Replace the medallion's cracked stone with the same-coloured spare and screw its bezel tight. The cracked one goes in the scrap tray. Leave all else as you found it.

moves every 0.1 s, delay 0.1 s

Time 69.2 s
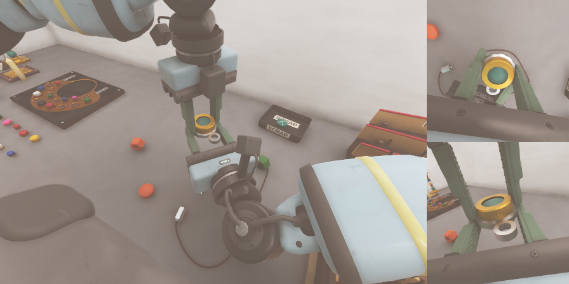C546 R491561320463500593593500537050e577521261 L493558317500600501591500541045e417512323 E528547

L500501500500553501500
L500501499500553501500
L500501499500553501500e502507503
L500501499500553500500
L499501499500552500500
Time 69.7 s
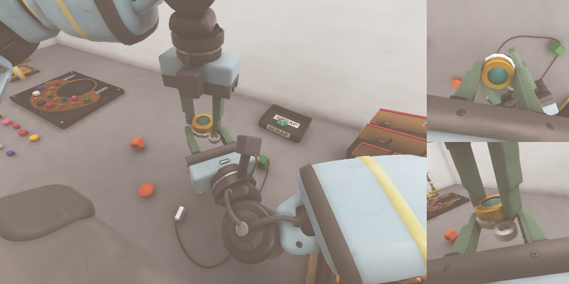C546 R491561319463500593593500537050e577521261 L493558317500600500590500455045e417515324 E528547

L499501499500552501500e502509503
L500501499501553501500
L500501499501553501500e502506502
L499501499500552500500
L499501500500552500500
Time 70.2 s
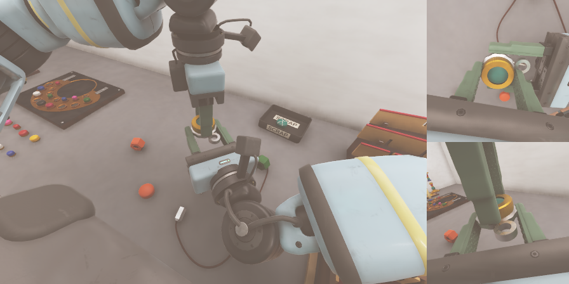C546 R491561319463500593593500537050e577521261 L493558317500600500513500401045e419519325 E528547

L499501500500553500500e501508502
L500501500501553501500
L500501499501552500500e499500500
L499501499500552500500e498494498
L499501500500553500500
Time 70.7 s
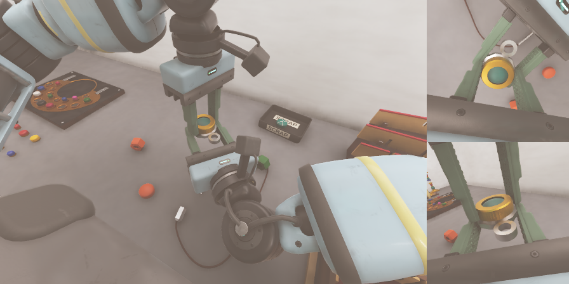C546 R491562320463500593593500537050e577521261 L493558317500600500425500434045e419523326 E528547

L499501500500553500500
L500500500500552500500e498501500
L499501500500552500500e497494498
L499500500500552500500
L499500500500552500500e500505501
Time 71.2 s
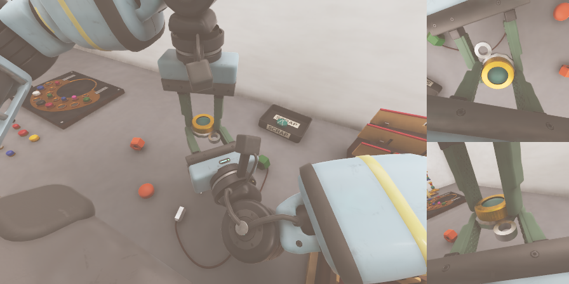C546 R491561320463501593593500537050e577520261 L493558317500600500403500525045e419521326 E528547

L500501500500553500500e499497499
L500501500500552500500e498497499
L500501500500551500500
L500501500500548500500e500505501
L500501500500538500500
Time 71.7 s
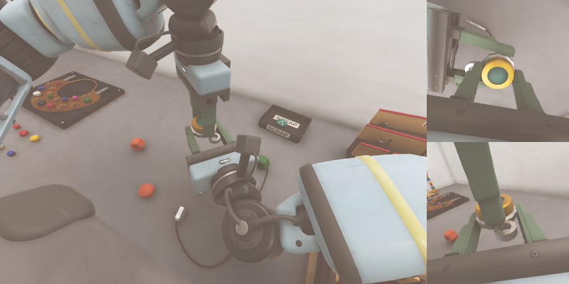C546 R491561320463501593593500537050e577521261 L493558317500600500475500597045e419523326 E528547

L499500499500527500500
L499500500500515500500
L500501500e502506502
hold
hold
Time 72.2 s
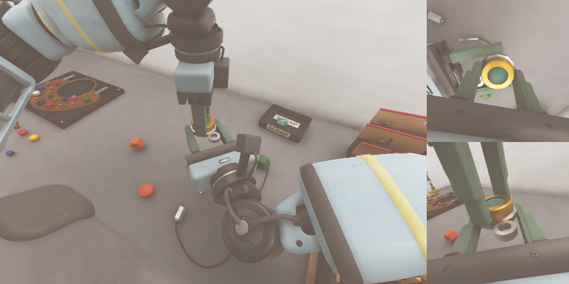C546 R491561320463501593593500537050e577521261 L493558317500600501509499600045e420524326 E528547

L499502500499500500512
hold
L500500500
hold
L500499500500498500500
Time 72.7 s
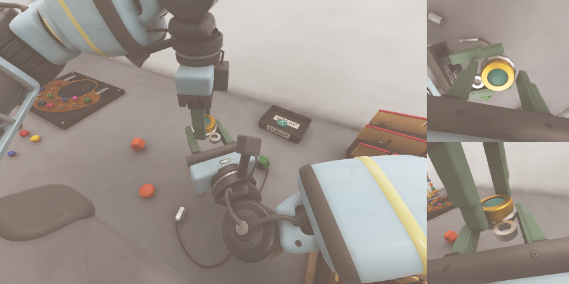C546 R491562320463500593593500537050e577521261 L493559317500600500509500600057e420526327 E528547

L500499500500490500500
L500499500500479500500
L501499499500467500500
L501499499500457500500e500491498
L500499500500451500500
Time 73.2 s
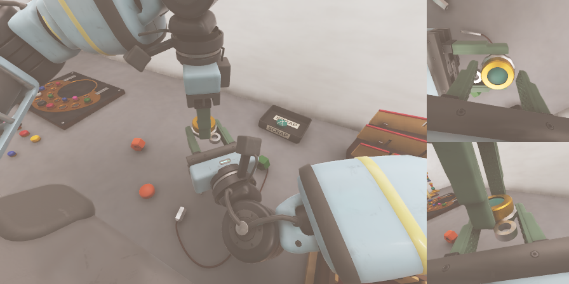C546 R491562320463500593593500537050e577521261 L493558317500600500479500598057e420525326 E528547

L500499500499449500500
L500499500499448499500e497491497
L500499500500448500500
L500499500500448500500
L501500500500448500500e498492498
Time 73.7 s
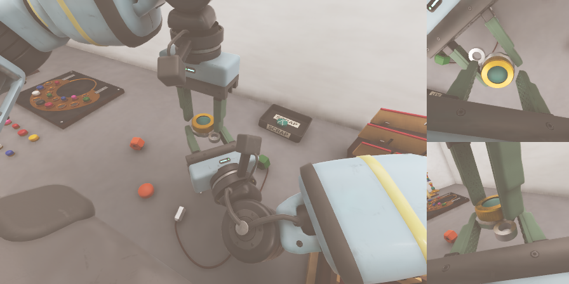C546 R491561320463500593593500537050e577520260 L493557317500600500409500540057e418519325 E528547

L500501500500448500500
L500500500500448500500
L500500500500448500500e499491497
L500500500500448499500
L500500500500448499500
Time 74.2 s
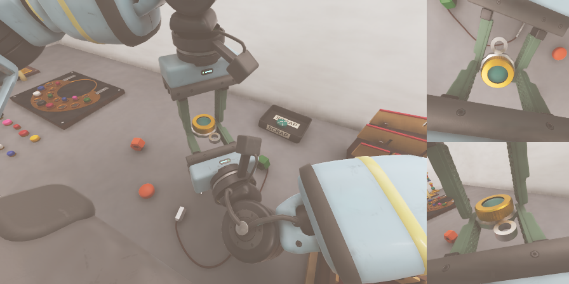C546 R491561320463500593593500537050e577521261 L493558317500600500415500447057e418516324 E528547

L500500500499448500500e498492497
L500500500499449500500
L500499500500449500500
L500499500500448500500e498490496
L500500499500448499500
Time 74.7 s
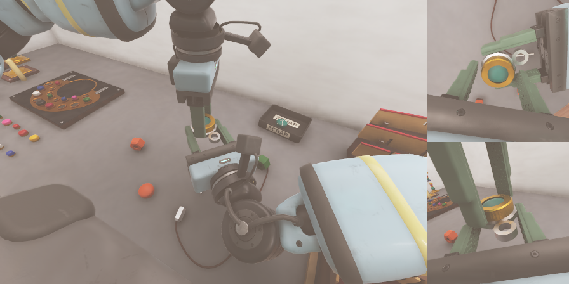C546 R491561320463500593593500537050e577521261 L493557317500600500496500400057e417512322 E528547

L500500500500448499500e499498499
L500500500499448500500
L500500500499448500500
L500500500500448500500e500502501
L500500500500448499500
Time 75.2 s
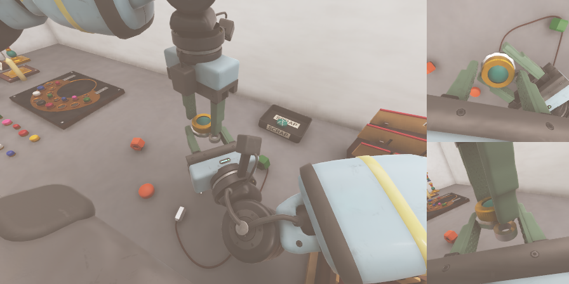C546 R491561320463500593593500537050e577521261 L493557317500600500580500440057e417509321 E528547

L500500500500448499500
L500500500500448500500e500500500
L500500499499448500500
L500500500499448500500
L500500500500448500500
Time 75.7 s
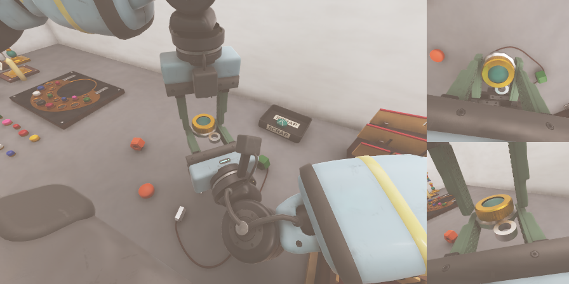C546 R491561320463500593593500537050e577521261 L493557317500600500594500533057e417509321 E528547

L500500500500450500500
L500500500500453499500
L500500500500462499500
L500500500500472500500e499481491
L500500500500485500500
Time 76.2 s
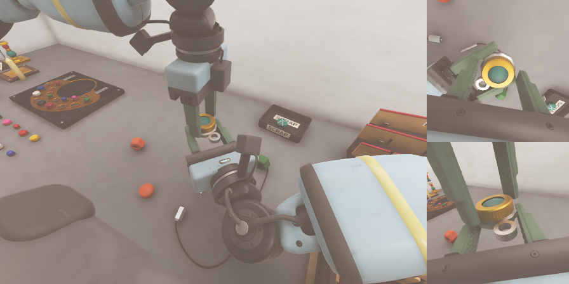C546 R491561320463500593593500537050e577521261 L493557317500600500535500594057e416506320 E528547

hold
hold
hold
L500500500500500500472
hold
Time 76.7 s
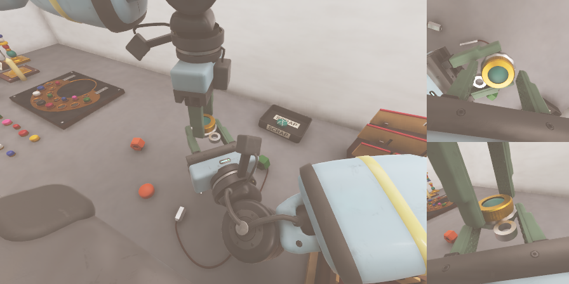C546 R491561320463500593593500537050e577521261 L493558317500600500522500597057e416502318 E528547

L500499500
hold
L500499500500502500500
L500500500500511500500e501506503
L500500500500522500500
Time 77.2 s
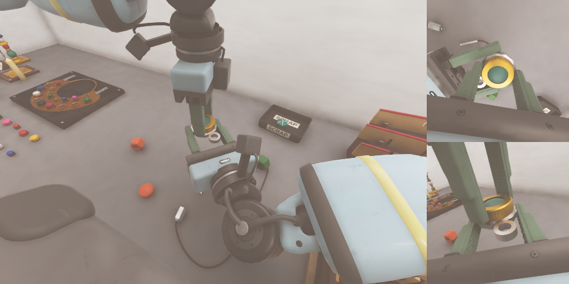C546 R491561320463500593593500537050e577521261 L493557317500600500523500597045e416502318 E528547

L500500500500535500500
L500499500500546500500e501506503
L500500499500552500500
L500500499501554500500
L500500500501555500500e501509504
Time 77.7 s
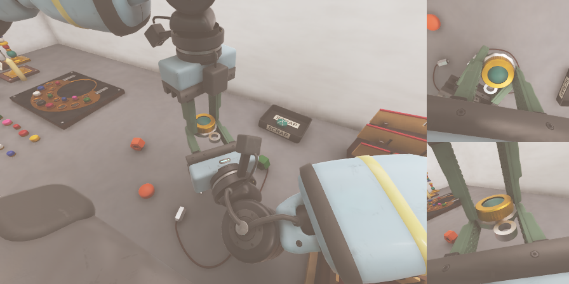C546 R491561320463500593593500537050e577521261 L493558317500600500586500551045e416508321 E528547

L500500500500555501500
L500500499500555501500
L500500499500555500500e501508503
L500499500500555500500
L500499500500556500500
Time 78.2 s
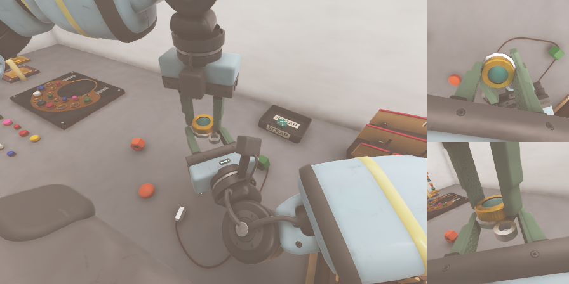C546 R491561320463500593593500537050e577521261 L493558317500600500588500453045e417513323 E528547

L500500500500556500500e501506502
L500500500500555500500
L499499499500555500500
L499499499500555500500
L500500500500555500500e502506502
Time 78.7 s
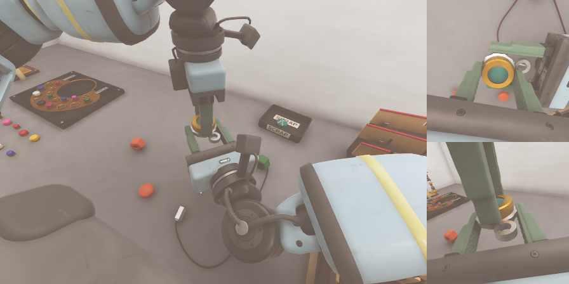C546 R491561320463501593593500537050e577520261 L493557317500600500515500401045e418516324 E528547

L500500500500556500500
L500500500500556500500
L499500500500555500500e501508502
L499500500500555500500
L499499500500555500500
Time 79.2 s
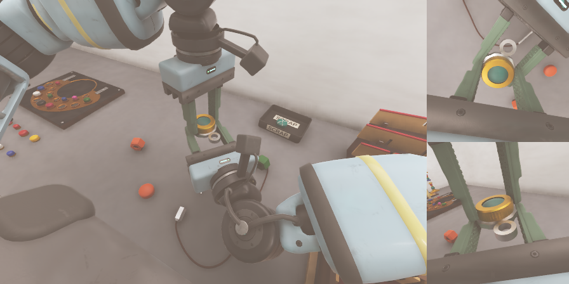C546 R490561320463501593593500537050e577520260 L493557317500600500416500445045e419522326 E528547

L500499500500555500500e503507502
L500500500500555500500
L500500500500556500500e502505501
L500500500500556500500
L500499500501555500500
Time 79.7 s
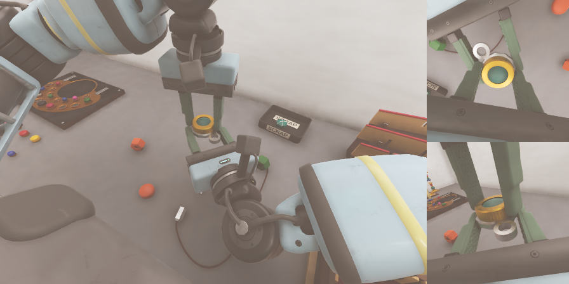C546 R491562320463501593593500537050e577521261 L493558317500600500406500535045e420525327 E528547

L500499500501555500500e501504501
Re499501500 L500500500500554501500e497490498
L500499500500550501500e497490498
L500499500500540500500
L500501500500529500500
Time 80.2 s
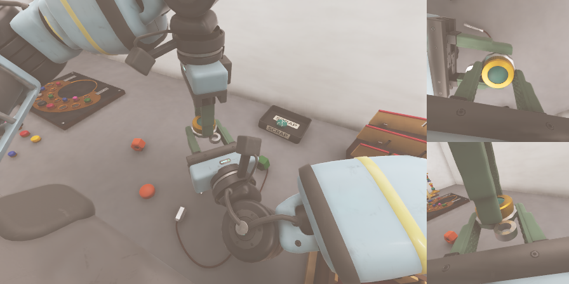C546 R491562320463500593593500537050e577521261 L493558318500600500478500598045e420525327 E528547

L500500500500516500500
hold
hold
hold
hold
L500499500500500500512
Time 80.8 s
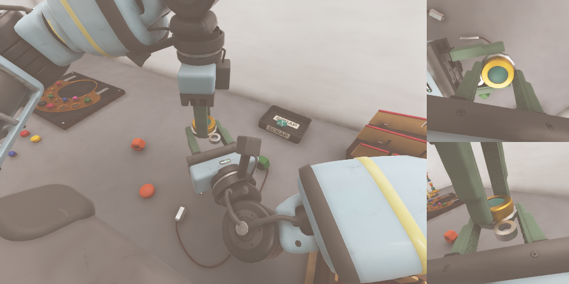C546 R491562320463500593593500537050e577521261 L493558318500600500506500600045e421527327 E528547

hold
hold
hold
Re499500500 L500501500500494500500e498496499
L500501500500484500500
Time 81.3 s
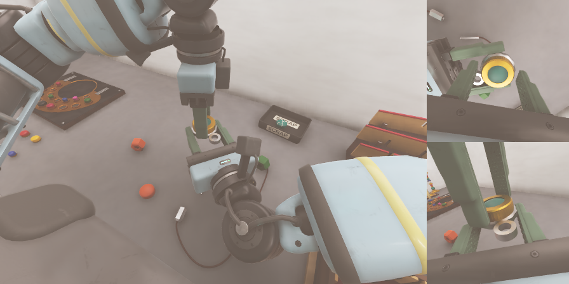C546 R491562320463500593593500537050e577521261 L493558318500600500505500600057e421527327 E528547

L500500500500472500500
L500500500500460500500
L500499500500451500500e497492498
L500499499500447500500
L500500499500446499500e498490497
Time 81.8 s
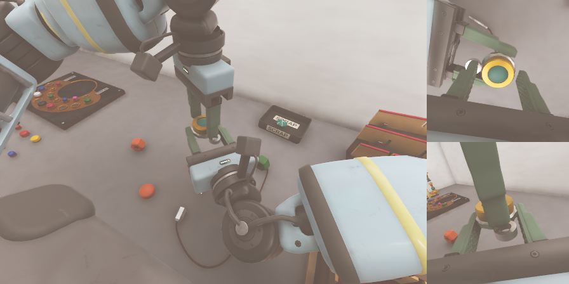C546 R491562320463500593593500537050e577521261 L493558317500600500441500581057e420523326 E528547

L500500500500446499500
L500500500499446500500
L500500500499446500500e498493498
L500500500500445500500
L500499500500445500500e497490497
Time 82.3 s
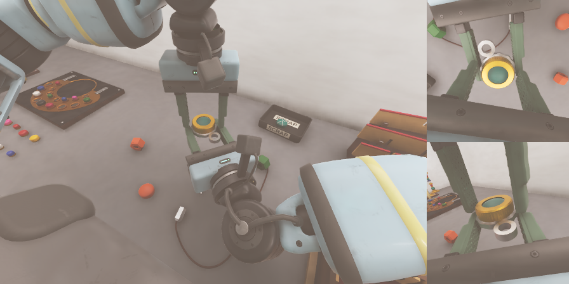C546 R491561320463500593593500537050e577521261 L493558317500600500400500492057e419519325 E528547

L500500500500446500500
L500500500500446499500
L500501500499446499500e497493497
L500500500499445500500
L500499500500445500500e500489496
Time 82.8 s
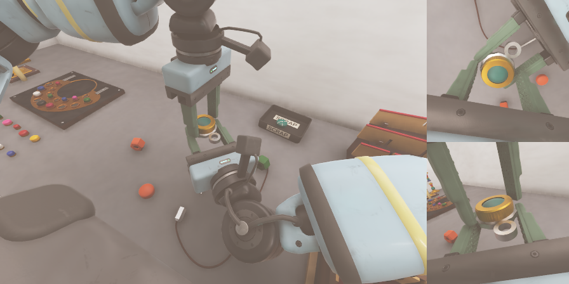C546 R491561320463500593593500537050e577521261 L493558317500600500464500407057e417514323 E528547

L500499500500446500500
L500500499500446500500
L500500500499446500500e499490496
L500500500499446499500
L500500500500445499500
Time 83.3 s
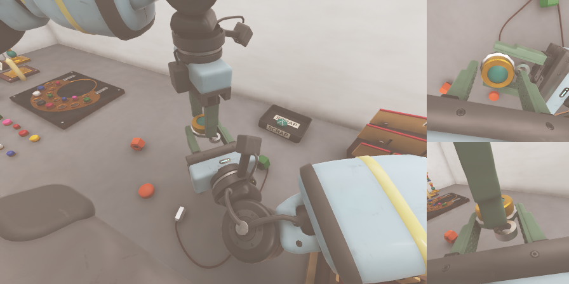C546 R491561320463500593593500537050e577521261 L493558317500600500560500420057e416509321 E528547

L500500500500446500500e499491496
L500500500500447500500
L500500500500447500500e500500500
L500500500499447500500
L500500500499447499500e500503501
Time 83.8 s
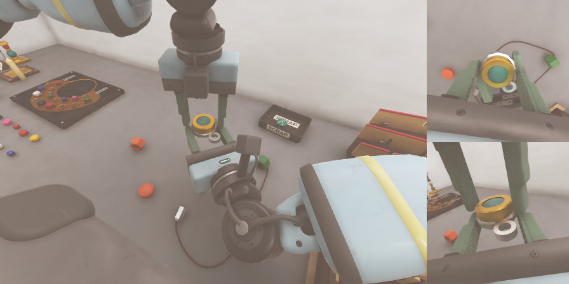C546 R491561320463500593593500537050e577521261 L493558317500600500600500498057e416506320 E528547

L500500500500448499500e500510504
L500500500500454500500
L500500500500464500500
L500500499500476500500
hold
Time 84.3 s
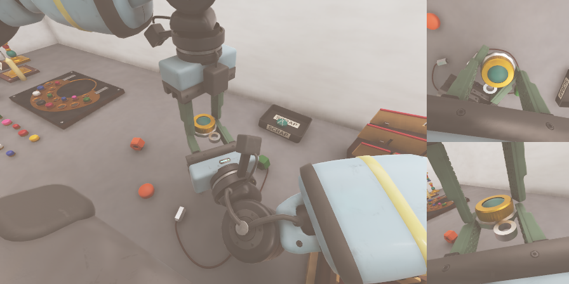C546 R491561320463500593593500537050e577521261 L493557317500600500570500572057e416508321 E528547

L500500500500498500500
hold
hold
L500499500500500500472
hold
L500500501
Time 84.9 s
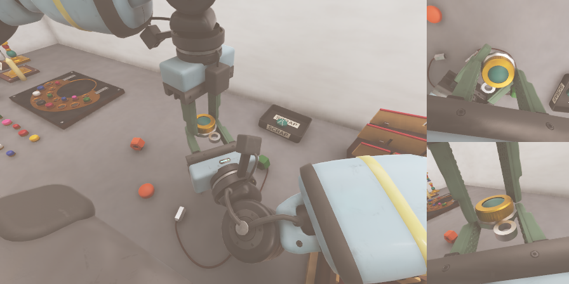C546 R491561320463500593593500537050e577521261 L493557317500600500566500575045e416508321 E528547

hold
L500500500500505500500
L500500500500514500500
L500500500500526500500
L500500500500539500500
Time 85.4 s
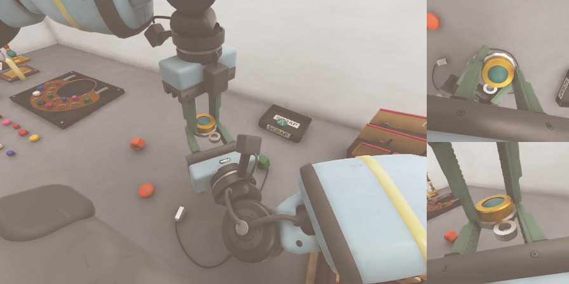C546 R491561320463500593593500537050e577521261 L493557317500600500576500565045e417508321 E528547

L500500500500547500500
L500500500500551500500e501507503
L500500500501553500500
L500500500501553500500
L500501500500553500500e501509503
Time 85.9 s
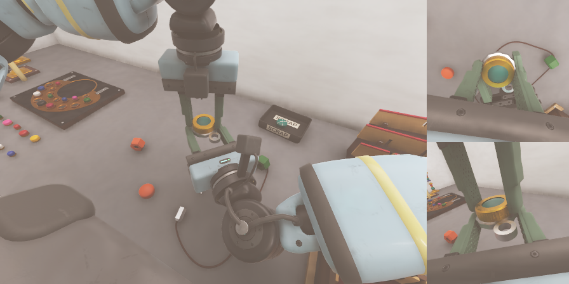C546 R491561320463500593593500537050e577521261 L493558317500600500598500480045e417513323 E528547

L500500501500554500500
L500500500500554500500e502506502
L500500500501553500500
L500500500501553500500
L500500500500554500500e501507502
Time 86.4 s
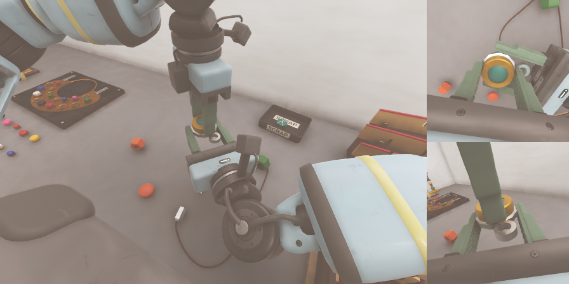C546 R491561320463500593593500537050e577521261 L493558317500600500526500404045e418519325 E528547

L500500500500554500500
L500499500501553500500
L500500500501553500500e502507502
L500500500500553500500
L500500500500553500500e501496499
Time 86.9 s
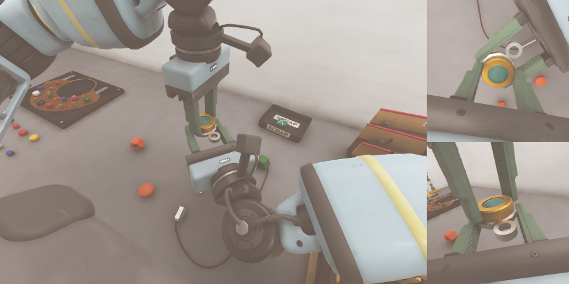C546 R491561320463500593593500537050e577521260 L493557317500600500441500419045e419521326 E528547

L500500500501554500500
L500500500501554500500e501500500
L500501500500553500500
L500500500500553500500e499497499
L500500500501554500500
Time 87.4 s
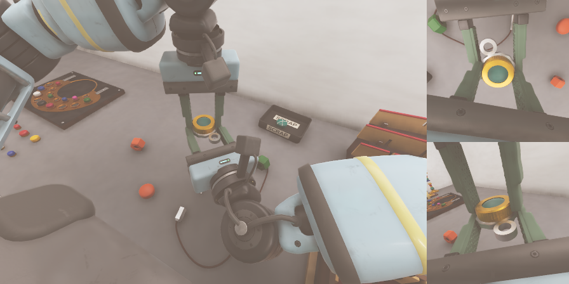C546 R491562320464500593593500536050e577521261 L493558318500600500400500504046e419523326 E528547

L499499499501557500500e500501500
L499500499500557501500e500500500
L500500499500553501500e499495499
L499500499500544500500
L499500499500535500500
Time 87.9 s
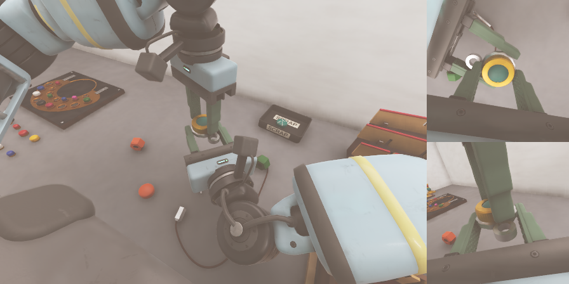C546 R491561320466500594594500534050e576521261 L493558318500600500444500583045e419521326 E528547

L500501500500525500500
L500500500500519500500e500501500
L499500500500511500500
hold
L500499500
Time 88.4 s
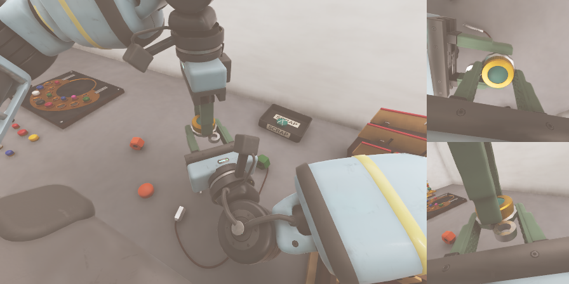C546 R491561320466501594594500534050e576521261 L493557317500600500472500596045e419522326 E528547

hold
R499499499500497500536
hold
hold
hold
hold
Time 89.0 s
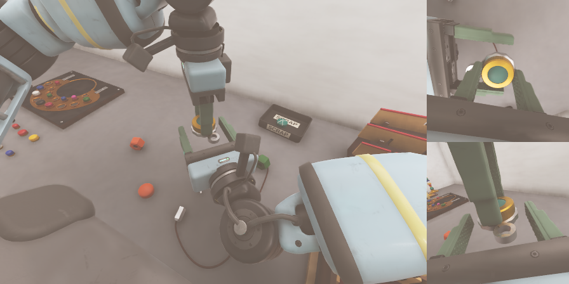C546 R491560320464501593593500536083e577520260 L493557317500600500475500597045e419522326 E528547

hold
R501501497
R504501491
R507500484
R510499478
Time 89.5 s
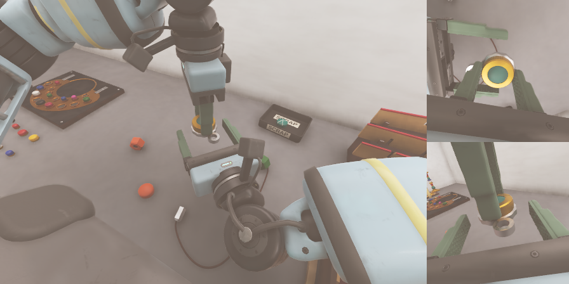C546 R492561316463501593593500537086e579520259 L493557317500600500474500597045e419522326 E528547

R511498477 L500500503500497500500
R510497484e510494494 L501501510500490500500
R507496492e507493495 L501502518500481500500
Re503497498 L502503527500473500500
R501499500 L503504533500465500500
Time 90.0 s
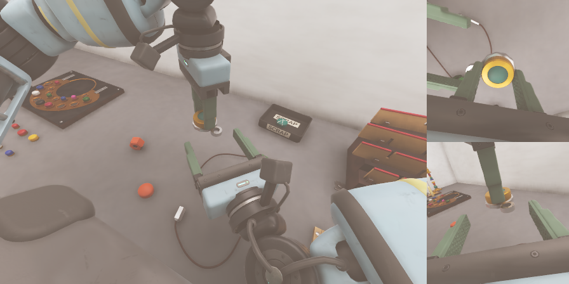C546 R496559308463501593593500537086e583518257 L493558323500600500455500589045e419522326 E528547

L503506535500459500500
L503508536500456500500e505501501
L503507537500454500500e507499501
L503507537501454500500e507500501
L504509537501454500500e509500501
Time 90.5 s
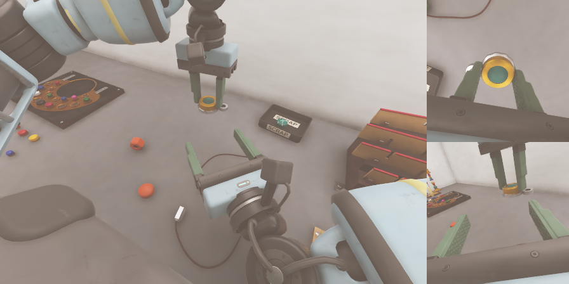C546 R497559309463501593593500537086e584519257 L495563345500600499402500522045e422523326 E528547

L504511536500454499500e511502502
L503512535500454499500e512503502
L503514534500457500500
L503517533500461500500
L503520529500467500500
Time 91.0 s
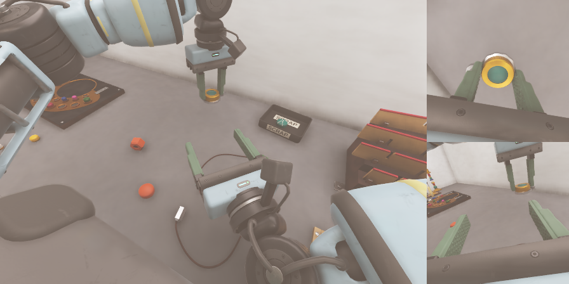C546 R497560309463501593593500537086e584519257 L497570362500600499414500449045e428524327 E528547

L502524521501476500500
L501525512501485500500
L500522505500493500500
L500518501e499505500
L500513500
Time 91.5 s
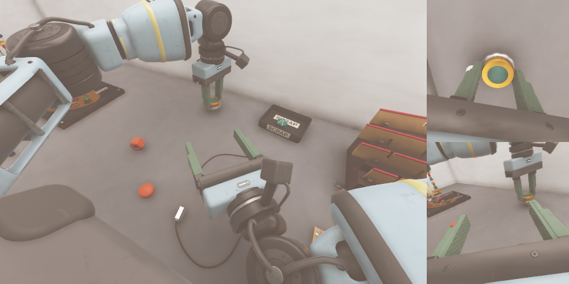C546 R497560309463501593593500537086e584519257 L498583370500600500435499424045e433531328 E528547

L500506499
L500502499
hold
L500500500
hold
L500500500500500500530
hold
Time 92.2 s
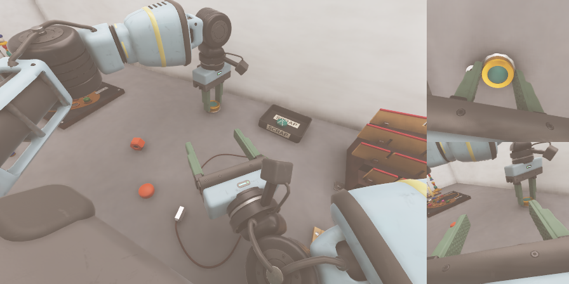C546 R497560309463501593593500537086e584519257 L497585370500600500435500424050e433531329 E528547

hold
hold
hold
hold
L500497500
L500490500
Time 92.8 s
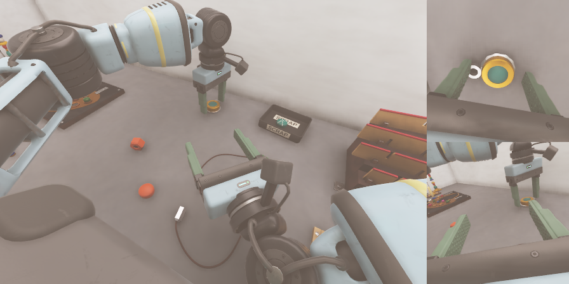C546 R497560309463501593593500537086e584519257 L497585370500600500435500424075e433531329 E528547

L500482500
L500474499
L500469499
L500467500
L500471500
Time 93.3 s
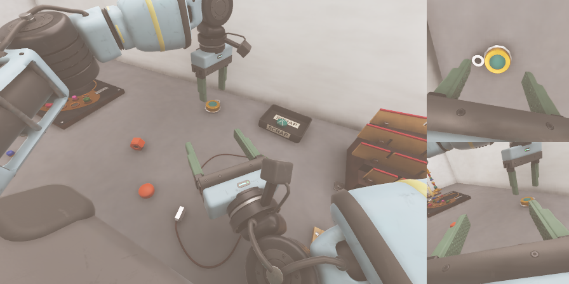C546 R497560309463501593593500537086e584519257 L498572370500600500435500424075e433527328 E528547

L500477500e503487497
L500486500
L500494500
L500499500
hold
